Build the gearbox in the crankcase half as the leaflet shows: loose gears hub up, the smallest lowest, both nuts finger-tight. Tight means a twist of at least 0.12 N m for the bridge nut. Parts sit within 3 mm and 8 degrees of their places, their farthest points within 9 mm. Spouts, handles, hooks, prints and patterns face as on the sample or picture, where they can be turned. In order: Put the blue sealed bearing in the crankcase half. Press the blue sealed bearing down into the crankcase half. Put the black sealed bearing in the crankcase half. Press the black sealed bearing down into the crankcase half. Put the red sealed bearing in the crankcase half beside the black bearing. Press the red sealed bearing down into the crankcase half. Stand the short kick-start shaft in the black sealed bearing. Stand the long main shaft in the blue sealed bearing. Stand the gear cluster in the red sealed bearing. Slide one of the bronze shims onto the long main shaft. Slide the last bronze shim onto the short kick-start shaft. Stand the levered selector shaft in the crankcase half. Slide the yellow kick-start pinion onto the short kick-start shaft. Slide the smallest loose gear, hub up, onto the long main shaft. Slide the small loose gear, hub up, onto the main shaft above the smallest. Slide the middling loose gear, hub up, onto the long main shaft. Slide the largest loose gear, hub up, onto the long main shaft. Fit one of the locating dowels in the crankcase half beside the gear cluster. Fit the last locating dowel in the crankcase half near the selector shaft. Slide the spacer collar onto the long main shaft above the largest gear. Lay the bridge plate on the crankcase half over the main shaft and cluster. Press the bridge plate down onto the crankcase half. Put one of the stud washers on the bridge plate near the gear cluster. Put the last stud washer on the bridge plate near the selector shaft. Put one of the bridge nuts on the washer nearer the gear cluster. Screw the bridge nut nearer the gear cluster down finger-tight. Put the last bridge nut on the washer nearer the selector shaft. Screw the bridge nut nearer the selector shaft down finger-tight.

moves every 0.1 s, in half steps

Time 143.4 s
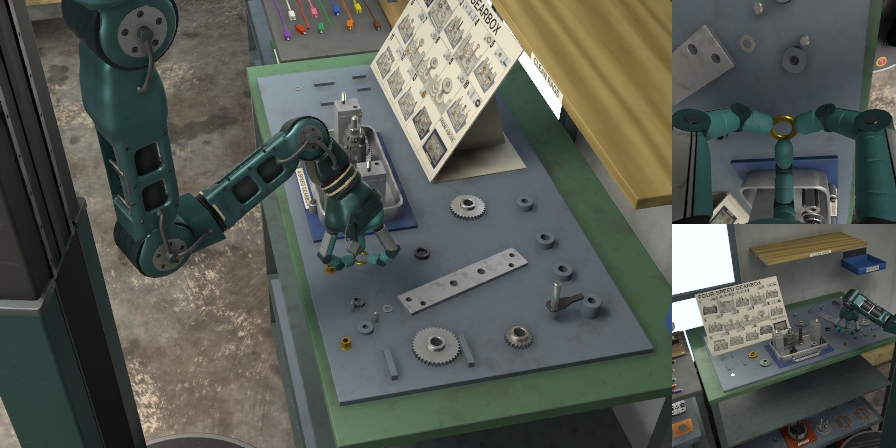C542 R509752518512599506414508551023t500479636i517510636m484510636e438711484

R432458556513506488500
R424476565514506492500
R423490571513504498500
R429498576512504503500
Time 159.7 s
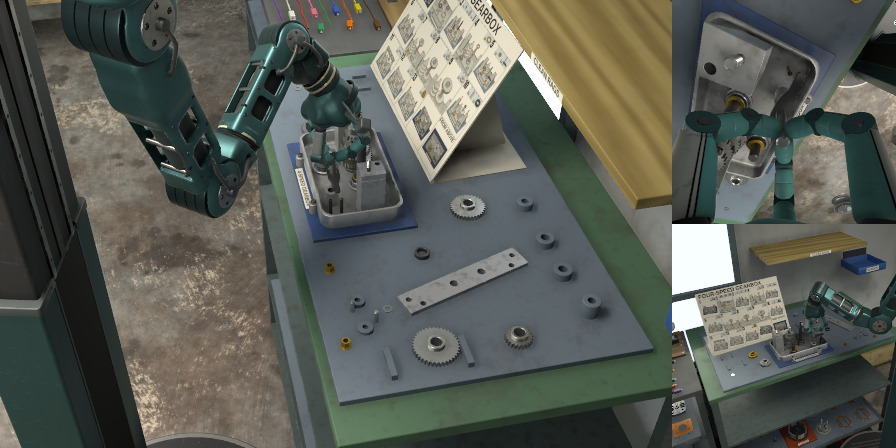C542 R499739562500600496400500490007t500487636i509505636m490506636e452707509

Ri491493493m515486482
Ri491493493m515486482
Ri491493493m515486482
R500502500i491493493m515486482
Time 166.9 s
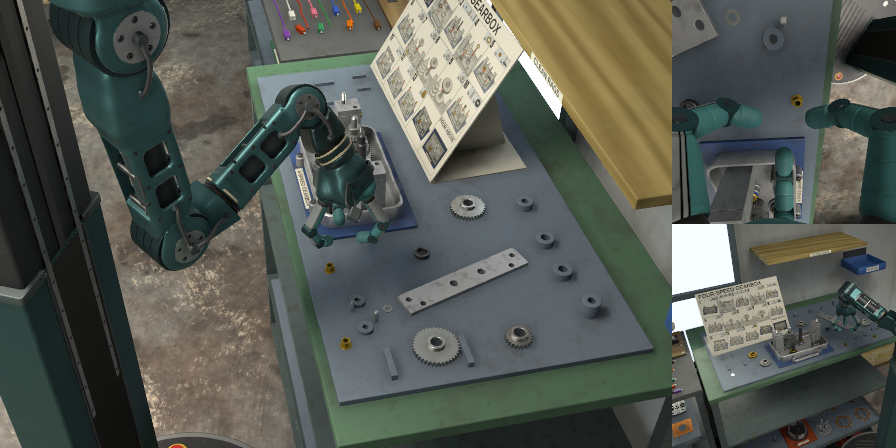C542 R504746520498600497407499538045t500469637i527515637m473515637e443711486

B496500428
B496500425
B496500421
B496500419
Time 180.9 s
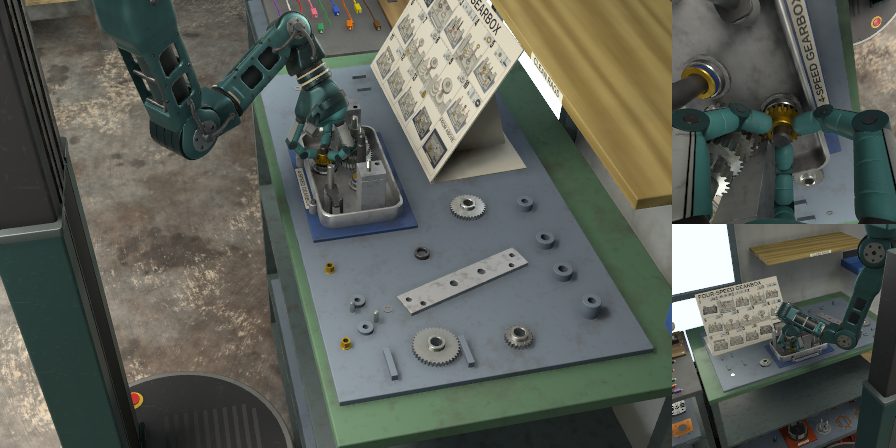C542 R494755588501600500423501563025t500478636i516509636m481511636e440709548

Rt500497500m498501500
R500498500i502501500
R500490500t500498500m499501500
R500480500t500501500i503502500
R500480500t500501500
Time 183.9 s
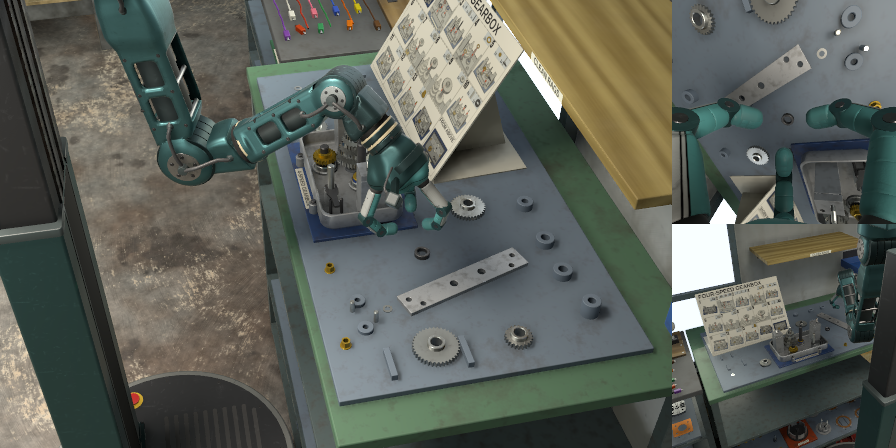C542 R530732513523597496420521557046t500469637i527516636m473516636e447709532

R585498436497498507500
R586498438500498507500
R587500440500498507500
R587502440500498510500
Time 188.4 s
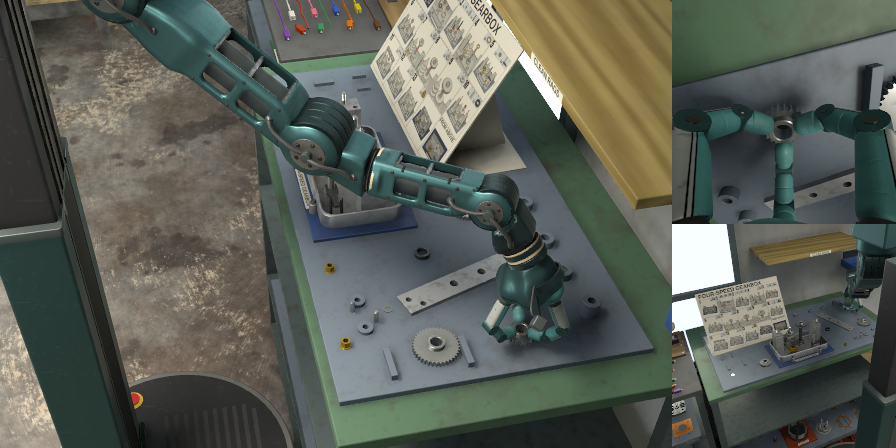C542 R571761483500600500415500553022t500480635i516509636m483510636e494690513

R498448501e497460500
R498450501e500458500
R500456500e502454499
R500470500e503456498
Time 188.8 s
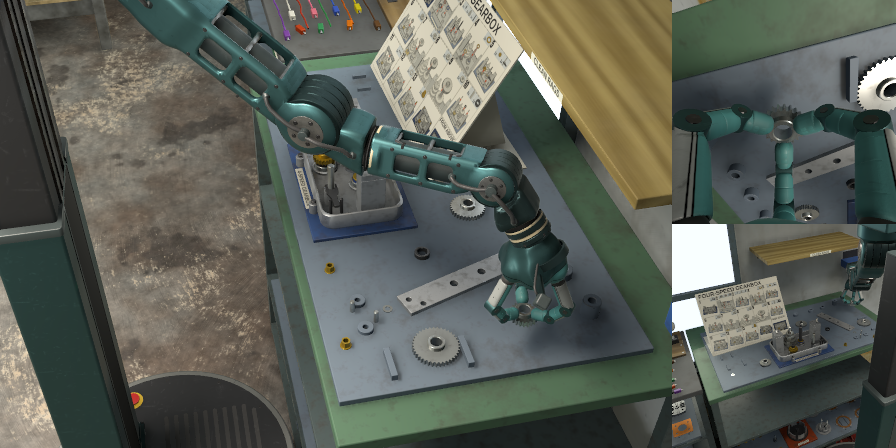C542 R571750483500600500415500553022t500480635i516509636m483510636e494680513

R500486500
hold
hold
hold
hold
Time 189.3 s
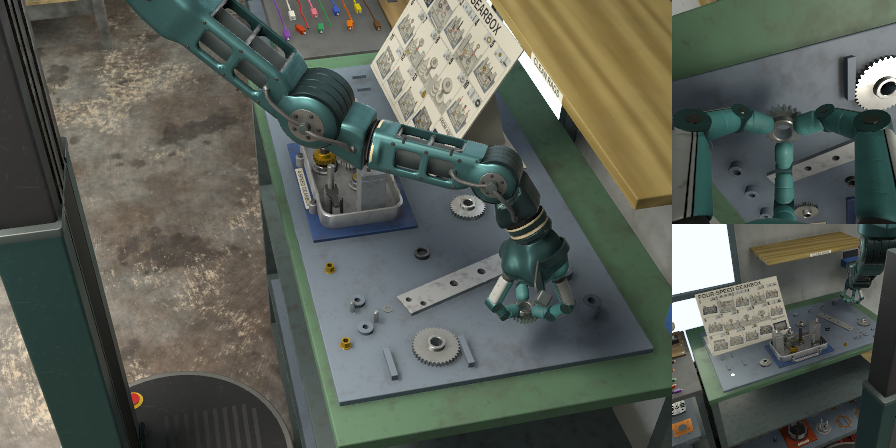C542 R571749483500600500415500553022t500480635i516509636m483510636e494677513

R500474503
R497450507
R491432521500496500500
R485428541501494502500
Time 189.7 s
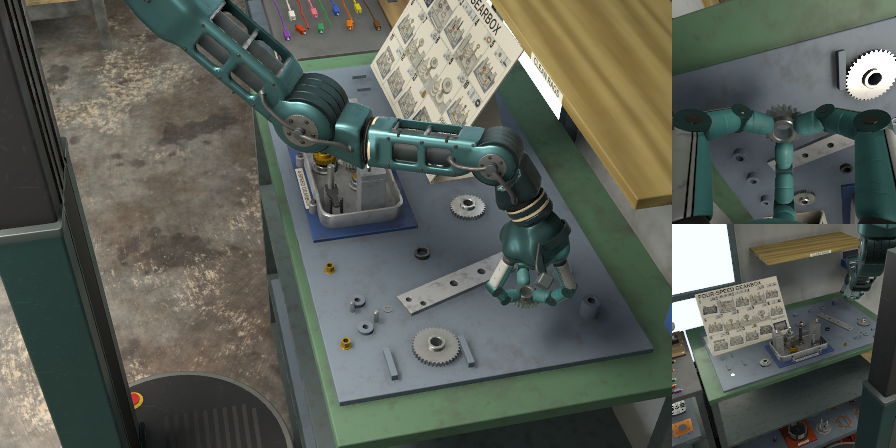C542 R570740485500600500415500552022t500480635i516509636m483510636e492681515

R477436564501490502500
R471452583500486500500
R466472593500482500500
R464486600501482502500
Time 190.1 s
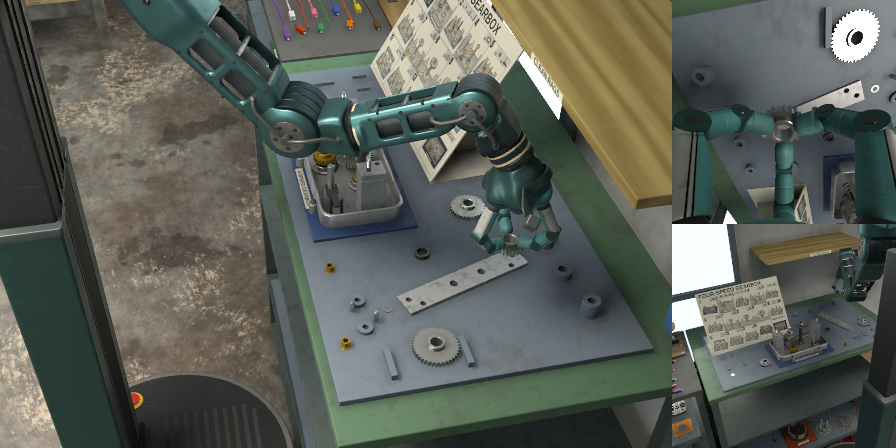C542 R564729502501600500410501543022t500480635i516509636m483510636e485689523

R461494600501480502500
R459498596501480502500
R453500596501480502500
R449500594501480502500
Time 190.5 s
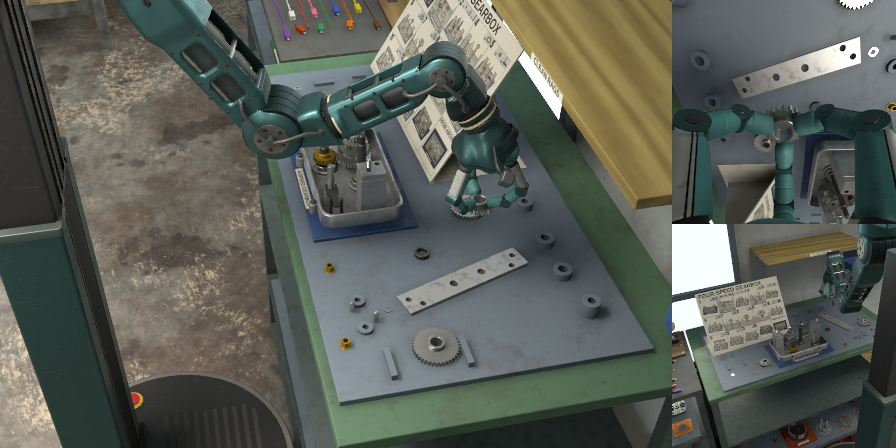C542 R555728523501600500404501529022t500480635i516509636m483510636e477697532

R444498590501480502500
R440498588501478502500
R437498583501478502500
R434500580501478502500
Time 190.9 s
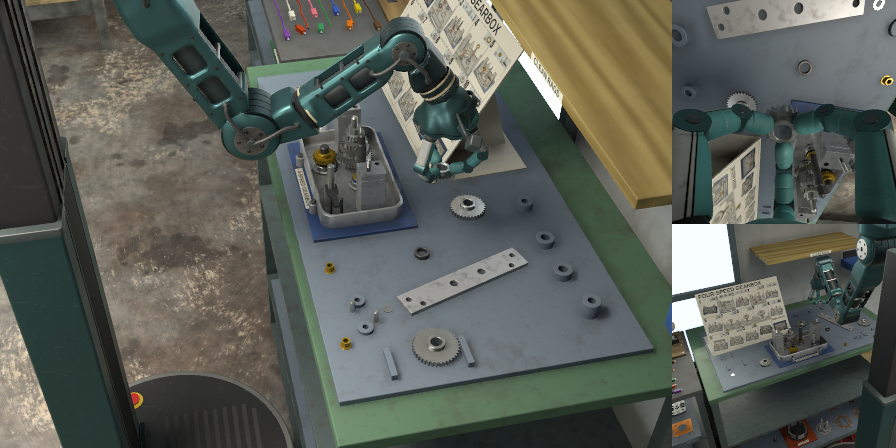C542 R543728540500600500401500515022t500480635i516509636m483510636e467702539

R431500579500478500500
R429498579500476500500
R428498574501474502500
R429500573501474502500
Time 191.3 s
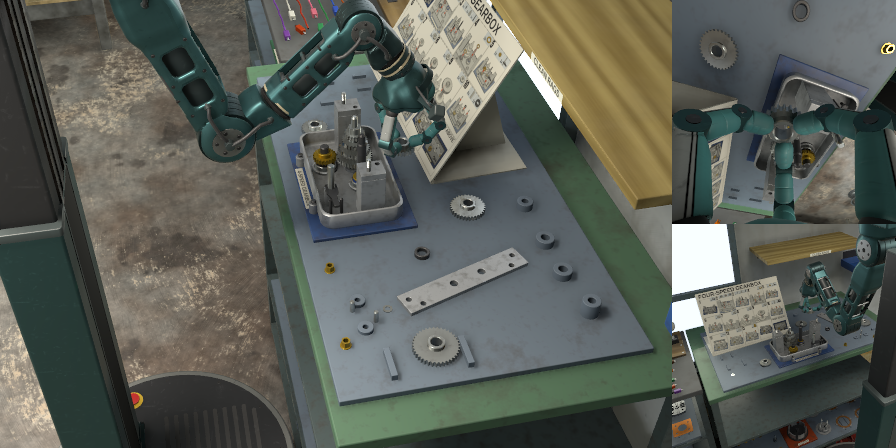C542 R526728560501600500400501495022t500480635i516509636m483510636e456706542

R435500567501476502500
R445502557501478502500
R459506542501484502500
R474508529501492502500
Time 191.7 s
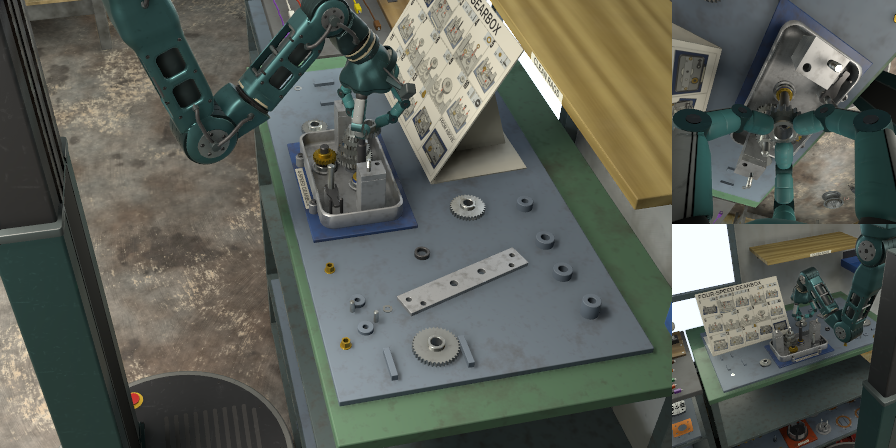C542 R515728572500600500402500480022t500480635i516509636m483510636e448708544

R488506514503496500500
hold
R500500500
hold
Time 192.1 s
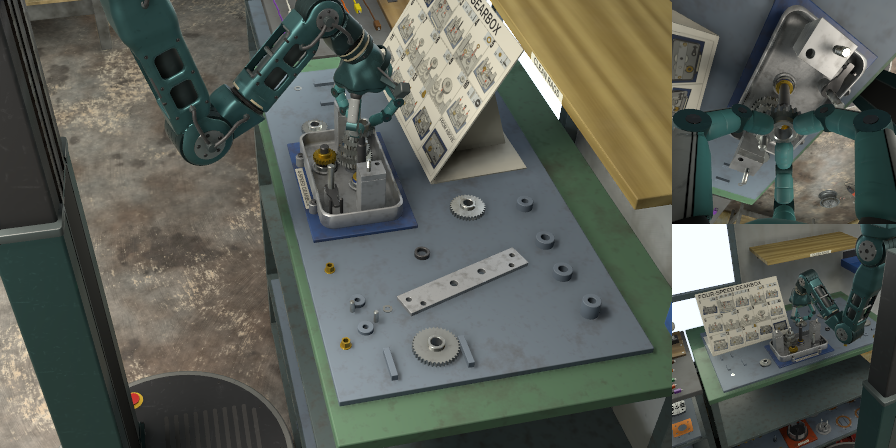C542 R512729574500600501403500477022t500480635i516509636m483510636e447709543

Rt500510494
R500504500
R498510501
R498512501
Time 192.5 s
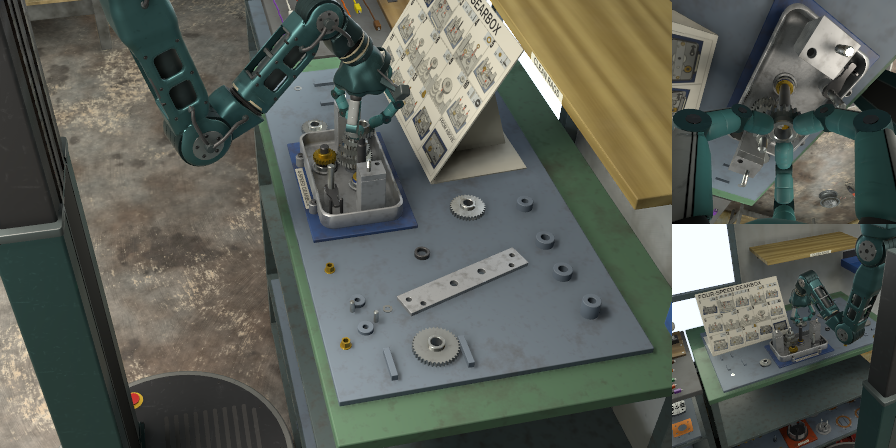C542 R512731575500600501403500477022t500480636i516509636m483510636e446709543

R500514500
R499520498
R499526498
R499522498
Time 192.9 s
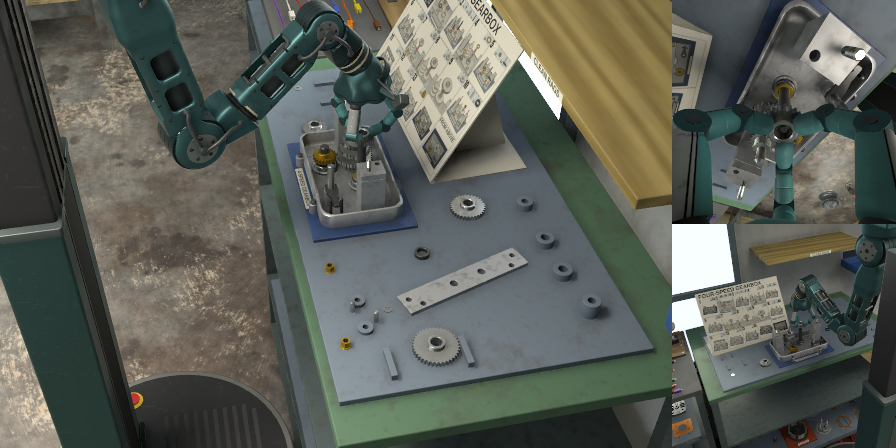C542 R512736574500600501403500477022t500480636i516509636m483510636e444709542

R500518500
R500520500
R498524501
R498528501
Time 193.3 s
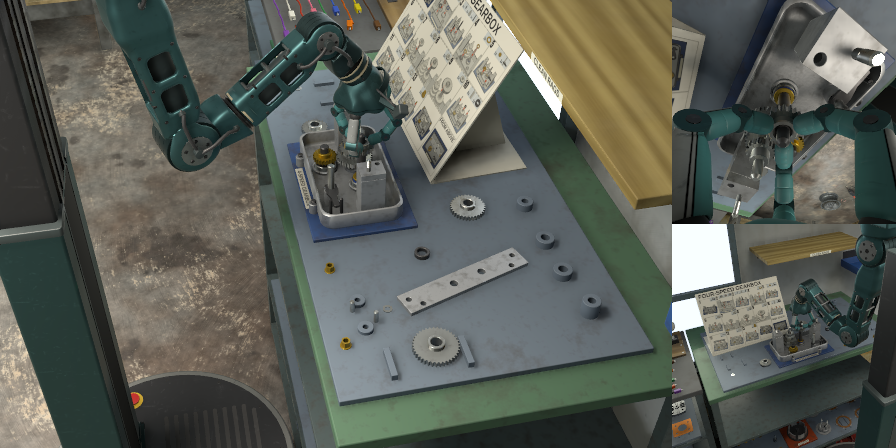C542 R512741575500600501403500477022t500480636i516509636m483510636e442710541

R500528500
R500528500
R500526500
R499518498
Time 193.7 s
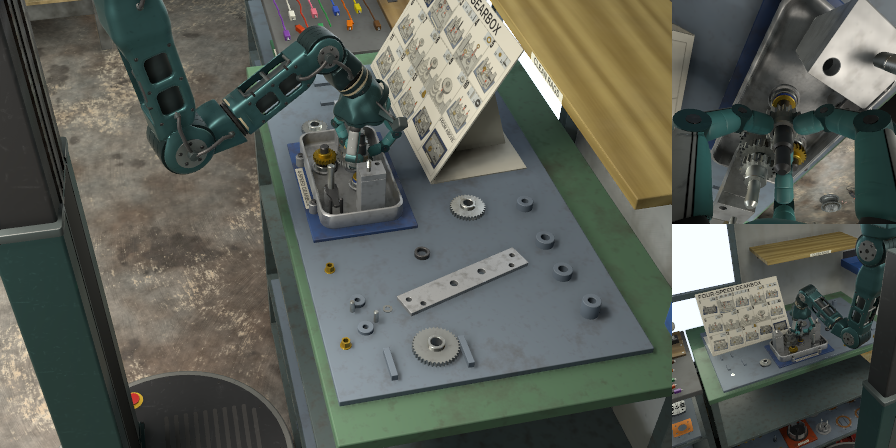C542 R512746575500600501403500477022t500480636i516509636m483510636e440710540

R499508498
R500502500
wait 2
R500500500t500508496i488493491m512492491
Rt500503499i495497498m505497498
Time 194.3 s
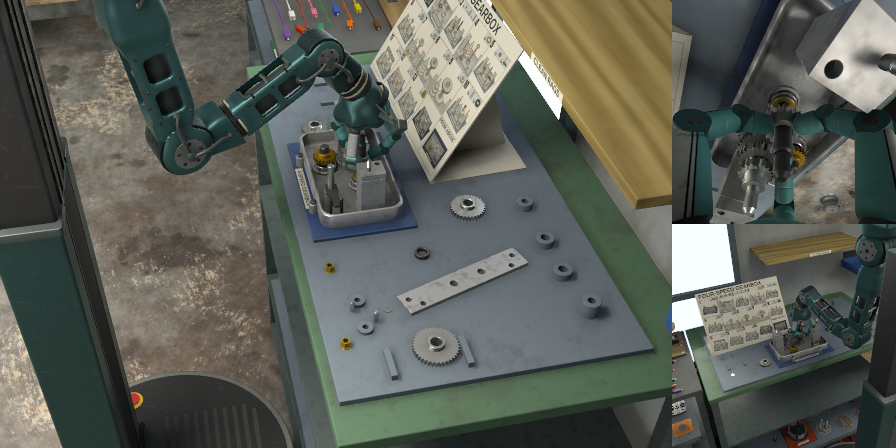C542 R512747574500600501403500477022t500480636i516509636m483510636e439710540

R500502500t500499500i501500500m499500500
R500502500t500498500
Rt500497500i502501500m498501500
Ri503502500m497502500
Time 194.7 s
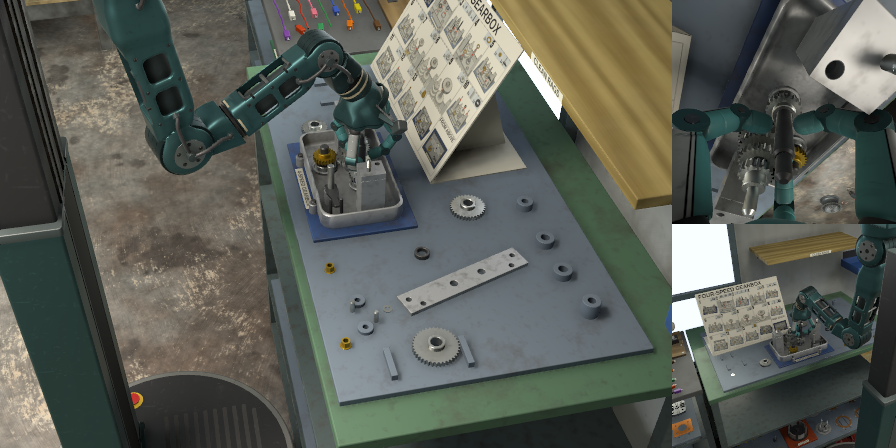C542 R512748574500600501403500477024t500478636i517510636m483510636e439710540

hold
hold
R500482500t500498500i502501500m498501500
R500462500t500493500i507504500m493504500
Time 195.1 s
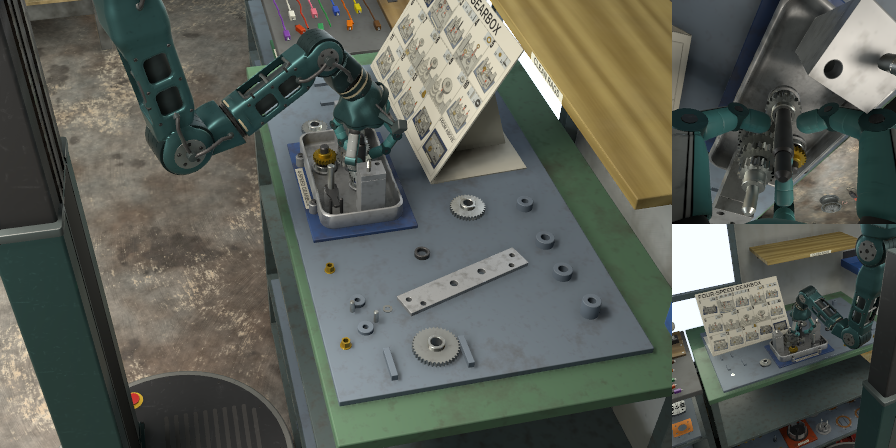C542 R512746574500600501403500477029t500477636i519511636m480511636e440710540

R500450500t500492500i507504500
R500444500
R500442507498502501500m497502501
R501446519498504501500
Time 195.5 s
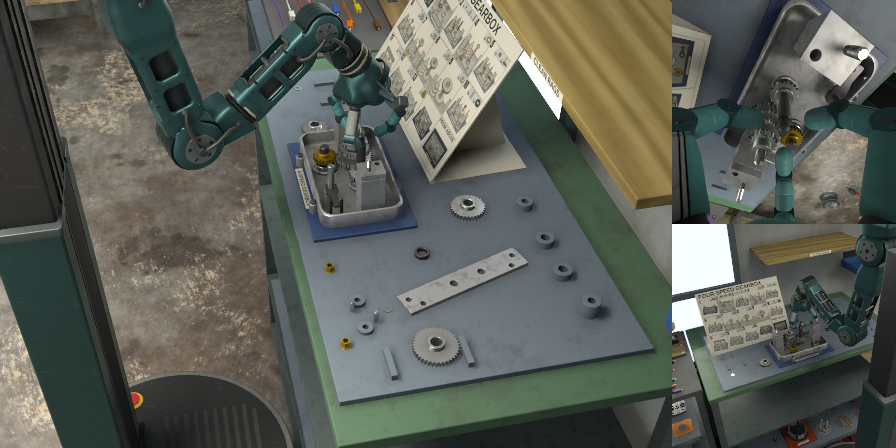C542 R512734575500600501402500478044t500469636i526515636m474515636e444709542

R502460540500508500500
R503478559500510500500
R502490575500514500500
R498496586500518500500
